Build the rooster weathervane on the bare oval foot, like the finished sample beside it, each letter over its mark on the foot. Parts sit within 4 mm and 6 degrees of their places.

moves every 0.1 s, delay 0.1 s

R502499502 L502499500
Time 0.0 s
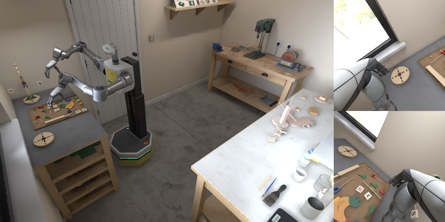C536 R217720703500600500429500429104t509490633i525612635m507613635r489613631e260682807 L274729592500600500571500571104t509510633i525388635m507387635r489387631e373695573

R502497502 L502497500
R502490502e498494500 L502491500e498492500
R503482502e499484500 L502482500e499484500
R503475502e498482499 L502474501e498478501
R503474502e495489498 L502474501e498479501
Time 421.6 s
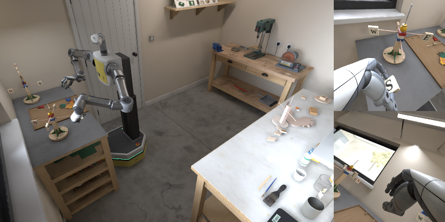C536 R242746689462559429468419450023t515531634i525570635m507571635r489543571e232701807 L319755575508567574573445542024t515477622i517422623m507452568r489454560e417721573

L492504508520487485500t500494499
L492504508520486485500t500494499
L491504508519486484500t500494499
L491504508518486483500t500494499
L491504508517486483500t500494499
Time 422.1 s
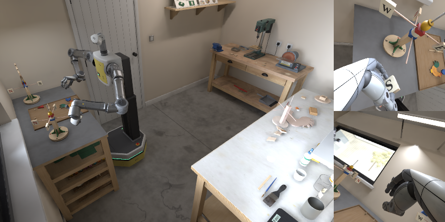C536 R242746689462559429468419450023t515531634i525570635m507571635r489543571e232701807 L314756579501534594543415530024t515477622i517422623m507452568r489454560e408723571

L490504509517486483500t500494499
L489503509516486483500t500494499
L487503508516486482500t500494499
L485503507514487483500
L481502504510489487500
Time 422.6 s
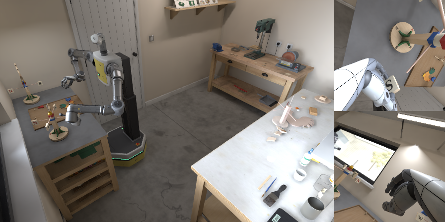C536 R242746689462559428468419450023t515531634i525570635m507571635r489543571e232701807 L306758584481505598504400506024t515477622i517422623m507452568r489454560e400726570

L482501500506493492500
L490500499503497496500
L498500500
hold
hold
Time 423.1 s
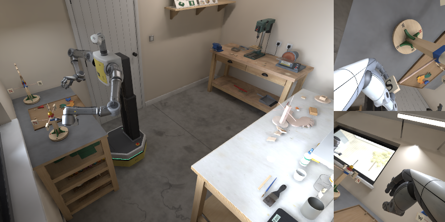C536 R242746689462559428468419450023t515531634i525570635m507571635r489543571e232701808 L300758584475501597496400500024t515477622i517422623m507452568r489454560e395727570

L501499501
hold
L499499500
L498499500501501500500
L497499500
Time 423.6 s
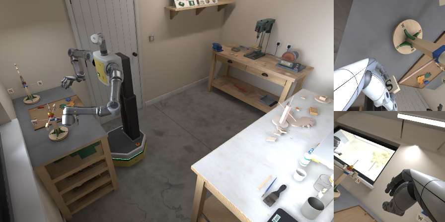C536 R242746689462559428468419450023t515531634i525570635m507571635r489543571e232701808 L300758584475500597496400499024t515477622i517422623m507452568r489454560e395727570

L497499500
L498499500
L498499500
L498499500
L498499500
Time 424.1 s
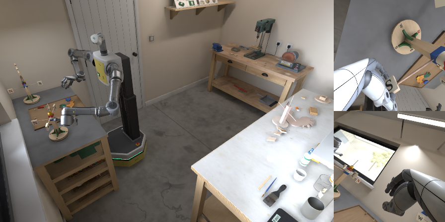C536 R242746689462559428468419450023t515531634i525570635m507571635r489543571e232701808 L298758583476500597496400499024t515477622i517422623m507452568r489454560e392727570

hold
hold
hold
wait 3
L502499501
hold
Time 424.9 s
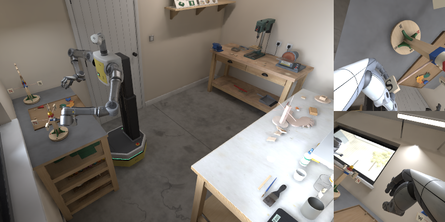C536 R242746689462559428468419450023t515531634i525570635m507571635r489543571e232701808 L298758583476500597496400499024t515477622i517422623m507452568r489454560e392727570

hold
hold
L501499501501501500500
hold
L503499501
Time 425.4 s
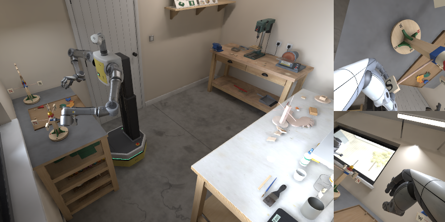C536 R242746689462559428468419450023t515531634i525570635m507571635r489543571e232701808 L298758583476499597496400498024t515477622i517422623m507452568r489454560e392727570

L504499502
L502499501
L499499500
L498499500
L498499500
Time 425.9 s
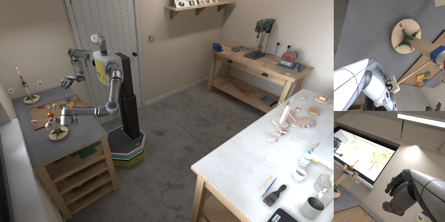C536 R242746689462559428468419450023t515531634i525570635m507571635r489543571e232701808 L298758583476499597496400498024t515477622i517422623m507452568r489454560e392727570

hold
hold
hold
hold
hold
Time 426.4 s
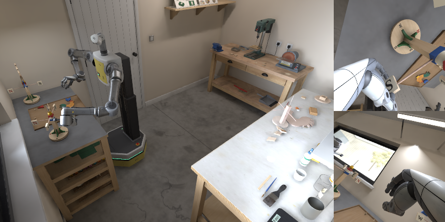C536 R242746689462559428468419450023t515531634i525570635m507571635r489543571e232701808 L298758583476499597496400498024t515477622i517422623m507452568r489454560e391727570

hold
L501499501500501499500
L501499501501501499500
L503499501
L504499502
L502499501
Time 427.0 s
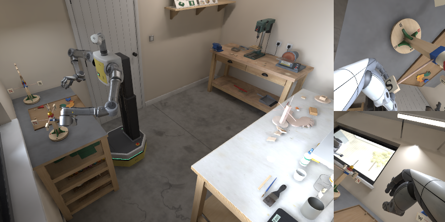C536 R242746689462559428468419450023t515531634i525570635m507571635r489543571e232701808 L298758583477499597495400497024t515477622i517422623m507452568r489454560e391727570

L499499500
L498499500
L498499501
L499499501
hold
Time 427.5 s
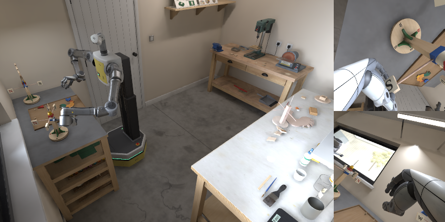C536 R242746689462559428468419450023t515531634i525570635m507571635r489543571e232701808 L297758583477499597495400497024t515477622i517422623m507452568r489454560e390727570

hold
L497501500500500501500
L494502499499500502500
L493503498499500503500
L494502498
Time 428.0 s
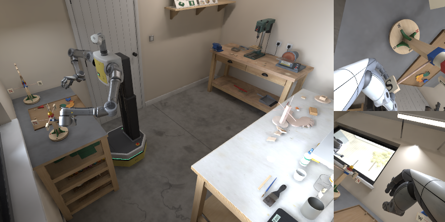C536 R242746689462559428468419450023t515531634i525570635m507571635r489543571e232701808 L295758583477499597497400498024t515477622i517422623m507452568r489454560e388728570

L495501500500500502500
L497501500
hold
hold
hold
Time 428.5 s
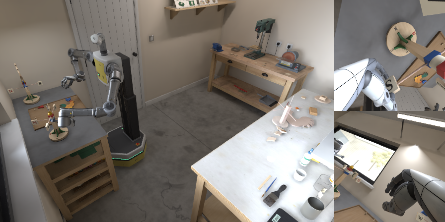C536 R242746689462559428468419450023t515531634i525570635m507571635r489543571e232701808 L293759582478498597499400498024t515477622i517422623m507452568r489454560e387729570

Lt500497499i500503499
Lt500501500i500501500
Li500499500
hold
Lt500501500i500499500
Li500499500
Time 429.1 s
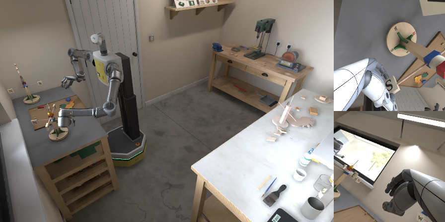C536 R242746689462559428468419450023t515531634i525570635m507571635r489543571e232701808 L293759582477498597499400498027t515479622i517420624m507452568r489454560e387729570

Lt499505502i500495502m500500501
Lt499504503m500501506r500502505
Li499497502r501503507
Lm500500507r501503507
Lm500500506r500501506
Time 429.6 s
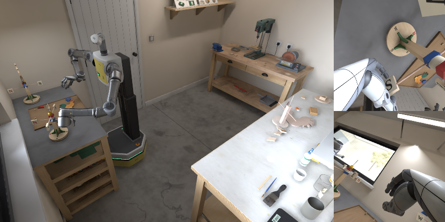C536 R242746689462559428468419450023t515531634i525570635m507571635r489543571e232701808 L293759582477498597499400498033t514484625i516415626m507453574r489457567e387729570

Lm500500505
R495503498501500498500t500497500i500503500m500503500 L502499496t499503503i500496503m500500503
R485511494503501496500 L504499487t498505505i500494506m500500502
R475519490507502492500m500502500 L505496477i500495504r500500501
R467524486510503487500 L507491471
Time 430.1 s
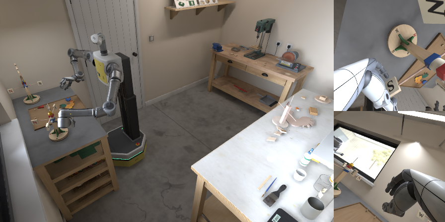C536 R236750686465565432463424447029t515528634i525573635m507573635r489543571e231701806 L294759577477498597499400498041t513488630i516409631m507453580r489457571e385727569

R463525485513504484500 L507483475t500501500
R463525485514505482500e488493484 L504473487
R465524485515506481500e485493477 L502475498
R465524485516507481500e483493474 L501486501
R464525485516508481500e482494469
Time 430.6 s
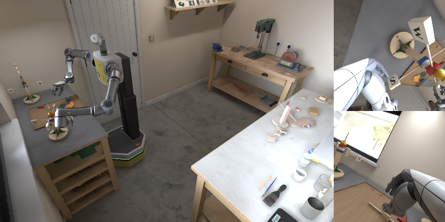C536 R217765679485587453437455436029t515528634i525573635m507573635r489543571e225698797 L296749570477499597499400499042t513489630i516409631m507453580r489457571e385722567

R464526484516509482500e480491464
R463527484516509483500
R462527484515509485500
R465525485513508488500
R470522488510506492500
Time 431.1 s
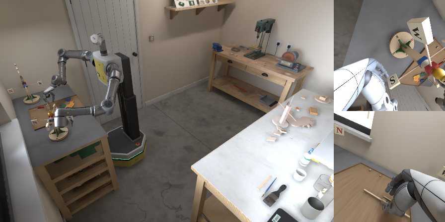C536 R197782670510597480419496441029t515528634i525573635m507573635r489543571e215694778 L296750570477498597499400498042t513489630i516409631m507453580r489457571e384722567

R479515492506504496500
R490507497
hold
hold
R501499501500500500500
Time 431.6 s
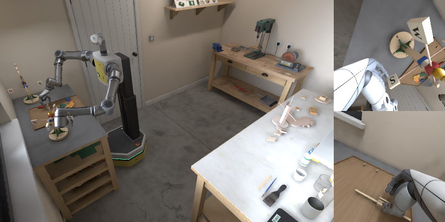C536 R193785669512598483418500443029t515528634i525573635m507573635r489543571e214694772 L296749570477498597499400498042t513489630i516409631m507453580r489457571e385722567

R501499500
hold
L501499501
hold
hold
R501500502
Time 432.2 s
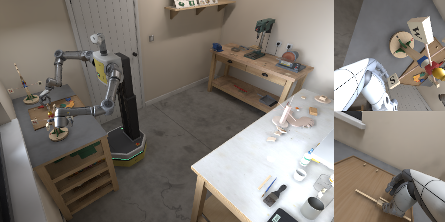C536 R193785669512598483418500443029t515528634i525573635m507573635r489543571e213694772 L296749570477498597499400498042t513489630i516409631m507453580r489457571e385722567

L501499501
hold
hold
R501508501e499506494
R501518501500501500500e499512492
R501520500
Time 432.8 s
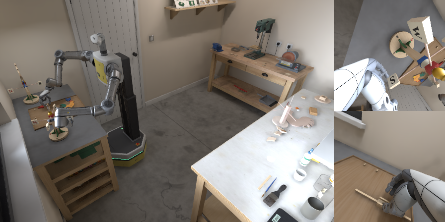C536 R193787669512598483418500443029t515528634i525573635m507573635r489543571e213696771 L296749570477498597499400498042t513489630i516409631m507453580r489457571e385722567

R501517500
R501512501
R501509501
R500506501
R501504501
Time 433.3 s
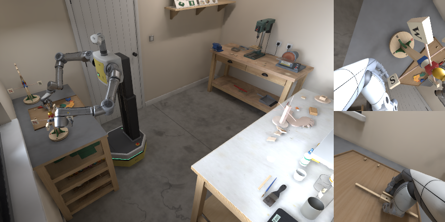C536 R193795669512598483418500443029t515528634i525573635m507573635r489543571e214702770 L296749570477498597499400498042t513489630i516409631m507453580r489457571e385722567

R501502501
hold
hold
Rt500503500i500499500m500498500
Rt501506500i500496500m500495500
Ri500496500
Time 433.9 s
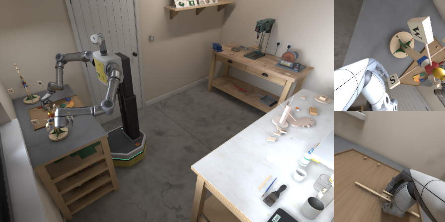C536 R193796669512598483418500443025t515531634i525572635m507571635r489543571e214702770 L296749570477498597499400498042t513489630i516409631m507453580r489457571e385722567

Rt501505500i500496500m500495500
Rt500500499i500496500m500498500
Ri500495500m500500499
Rt501507498i500498499m500497498
Rt502515497i499497499m499494498r500500497
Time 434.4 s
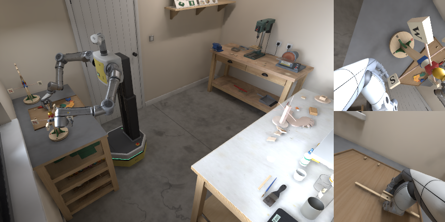C536 R193796669512598483418500443020t516532634i526567636m507568635r489543571e214702770 L296749570477498597499400498042t513489630i516409631m507453580r489457571e385722567

Rt502520495i499495498m499492498
R501496501t502517495i499493498m499492497r500500497
R501493501t501516495i499492497m500491496r500500497
R501487500t501516495r500500497
R501481500t501516495r500500497
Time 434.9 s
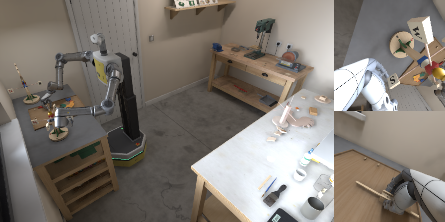C536 R193794669512598483418500443017t516535634i525568635m507568635r489544567e214700770 L296749570477498597499400498042t513489630i516409631m507453580r489457571e385722567

R500476501t501516495r500501497
R501476501t501516495r500501497
R501484501t501516495r500501497e498486497
Rt501516495e499494497
R500498500t501516495r500501498
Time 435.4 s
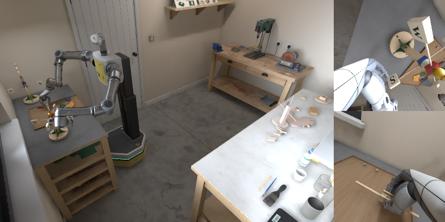C536 R193785669512598483417500443017t516535634i525568635m507568635r489545562e213694771 L296749570477498597499400498042t513489630i516409631m507453580r489457571e385722567

Rt501516495
R502498499t501516495r500502499
R508490491t501516495
R515481480500501500500t501516495
R523473470500502500500t501516495
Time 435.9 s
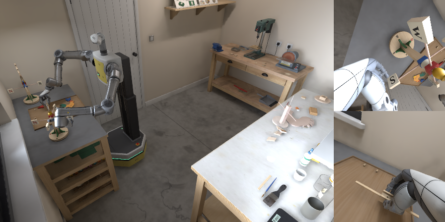C536 R194782667512598483417500444017t516535634i525568635m507568635r489547560e213693769 L296749570477498597499400498042t513489630i516409631m507453580r489457571e385721567

R527468464501503500500t501516495e493487466
R530465460501504500500t501516495e493484459 L501499501
R530463459501504501500t501516495
R530463459501504501500t501516495
R530463459500505500500t501516495e499486454
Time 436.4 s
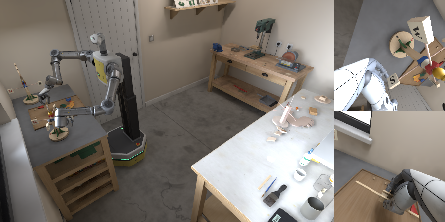C536 R208765647510598483414500449017t516535634i525568635m507568635r489547560e210686750 L296749570477498597499400498042t513489630i516409631m507453580r489457571e385721567

R530464460500505500500t500516495e502483451
R531463460501505500500t500516495e505482449
R530463460501506500500t500516495e508483448
R530464459500506500500t500516495e512482447
R530464460500506501500t500516495e515480448
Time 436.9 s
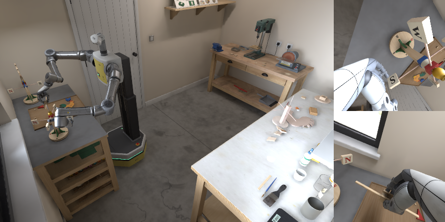C536 R225745622509598483409501459017t516535634i525568635m507568635r489547560e213676724 L296749570477498597499400498042t513489630i516409631m507453580r489457571e385722567

R530463460500505501500t500516495e519481448
R530463460500505501500t500516495e522480450
R530464461500505500500t500516495
R529464461500505501500t500516495
R530463460500505501500t500516495
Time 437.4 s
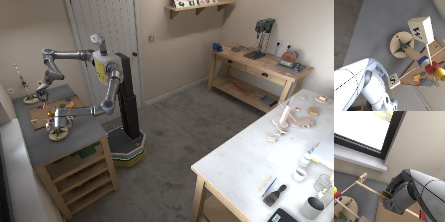C536 R239728603506598483406500467017t516535634i525568635m507568635r489547560e225665699 L296749570477498597499400498042t513489630i516409631m507453580r489457571e385722567

R530464460500505501500t500516495e535484455
R530466460500504501500t500516495e538484458
R530469460499503500500t500516495e541487458
R528475463499503500500t500516495m499491496e540492463
R521490474t500516495
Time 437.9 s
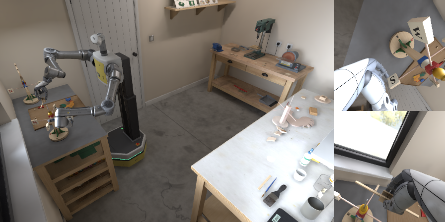C536 R256710579504598483403500475017t516535634i525568635m507568635r489547560e244657678 L296749570477498597499400498042t512489630i516409631m507453580r489457571e385722567

R513504485499501501500t500516495
R505506495t500516495
R501502500t500516495
Rt500516495
Rt500516495
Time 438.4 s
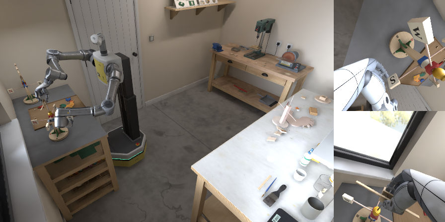C536 R259711574503598483403499476017t516535634i525568635m506568635r489547560e249659673 L296749570477498597499400498042t512489630i516409631m507453580r489457571e385722567

R501500502t500516495
R500504502499499499500t499516495
R500508502t499516495
R500508503500499499500t499516495
R501506503500499499500t499516495
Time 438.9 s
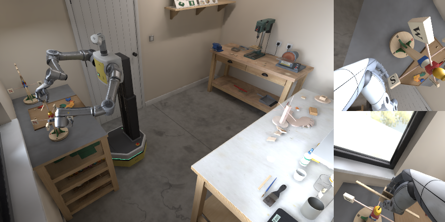C536 R260714574504598482403500475017t516535634i525568635m506568635r489547560e248661673 L296749570477498597499400498042t512489630i516409631m507453580r489457571e385722567

R501503503t499516495
Rt499516495
R500500502t499516495
R500501502t499516495
R500502502t499516495
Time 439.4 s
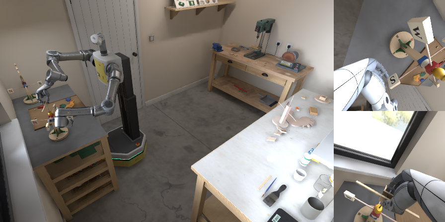C536 R260716574505598482403500474017t516535634i525568635m506568635r489547560e247662674 L296749570477498597499400498042t512489630i516409631m507453580r489457571e385722567

R500502502t499516495
R500502502t499516495
R500502502t499516495
Rt499516495
Rt498516495
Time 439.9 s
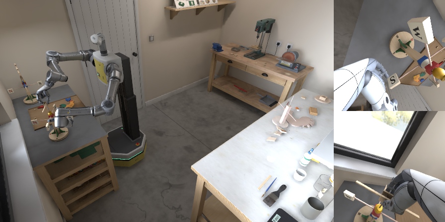C536 R260717574505598482403501474017t516535634i525568635m506568635r489547560e247662674 L296749570477498597499400498042t512489630i516409631m507453580r489457571e385722567

Rt498516495
Rt498516495
Rt498516495i499493498
Rt498516495
Rt498516495
R499499503t498516495
Rt498516495
Rt498516495
Rt498516495
Rt498516495
R501501502t498516495
R501507502t497516495
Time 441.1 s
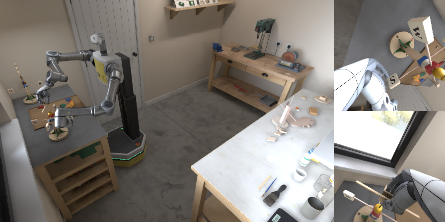C536 R260717574505598482403500474017t516535634i525568635m506568635r489547560e247663674 L296749570477498597499400498042t512489630i516409631m507453580r489457571e385722567

R500515502t497516495
R500521502t497516495
R501523502t497516495e501513496
R501521502t497516495e501511497
R500517502t497516495
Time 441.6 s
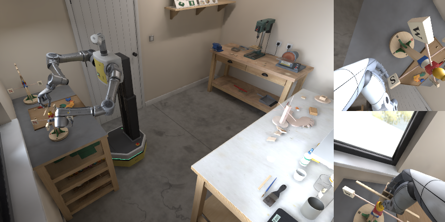C536 R260728574505598482403500474017t516535634i525568635m506568635r489547560e246668673 L296749570477498597499400498042t512489630i516409631m507453580r489457571e385722567

R500513502t497516495
R500509502t497516495
R500506503t497516495
R500503502t497516495
R500501502t497516495
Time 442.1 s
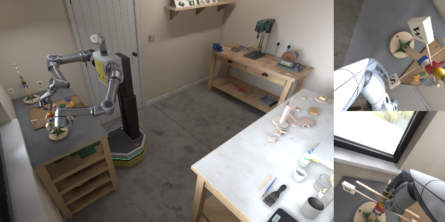C536 R260733574505598482403501474017t516535634i525568635m506568635r489547560e246671672 L296749570477498597499400498042t512489630i516409631m507453580r489457571e385722567

Rt497516495
R500499502500499500500t497516495m500491497
Rt496516495
Rt496516495
Rt497514495
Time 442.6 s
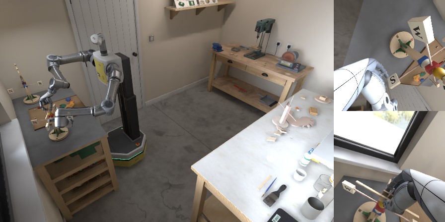C536 R260733574505598482404501474017t516535634i525568635m507568635r489547560e246671673 L296749570477498597499400498042t512489630i516409631m507453580r489457571e385722567

Rt498506498i500497499m500496498
Rt500501500i500501500m500501500
Rt500501500
Rt500500499i500501500m500501500
Rt500499500i500501500m500501500
Rt500498500i500502500m500502500
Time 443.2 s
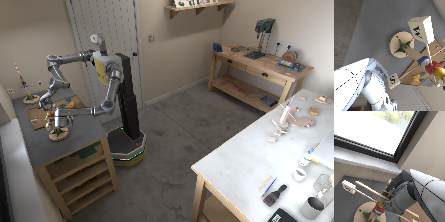C536 R260733574505598482404501474021t516532634i525570635m507569635r489547560e246671673 L296749570477498597499400498042t513489630i516409631m507453580r489457571e385722567

Rt499494500i500505500m500505500r500499502
Rt499495500m500504500r500498505
Ri500502500r500499506
Rr500499506
R500493503t499497500i500503500m500504500r500499505
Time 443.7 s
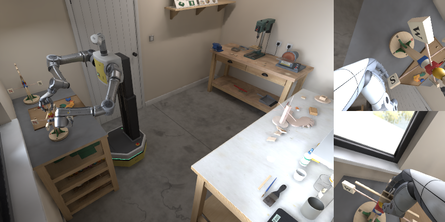C536 R260733574505598482404501474031t515527634i525574635m507574635r489545567e246671673 L296749570477498597499400498042t513489630i516409631m507453580r489457571e385722567

R500486505t499495500i500506500m500506500r500498504
R499479506r500499503
R499475506
R499477506
R499482505e502489501
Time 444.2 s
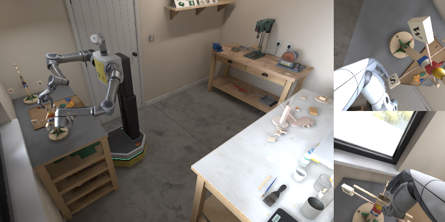C536 R259723576505598482404500474042t514522634i526580635m507580635r489544571e244666675 L296749570477498597499400498042t513489630i516409631m507453580r489457571e385722567

R500489504
hold
hold
hold
Ri500500501
Rt499495501i499506502m499493497
